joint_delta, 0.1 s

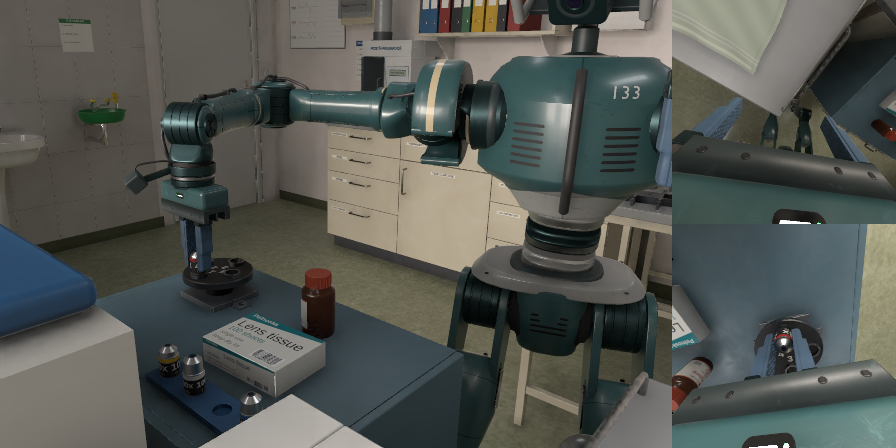R joints 40 92 -41 100 91 -88 28, 367 -514 73, 1 -1 -100, -33 -94 0, 23. L joints 126 27 -105 80 -59 98 -129, 484 133 284, 0 0 -100, 0 -100 0, 110. Torso joints 429. Base. Camera 1029 -10 381, -88 -36 -30, -38 92 0

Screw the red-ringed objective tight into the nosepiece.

R494503504500504504798495 B500500500
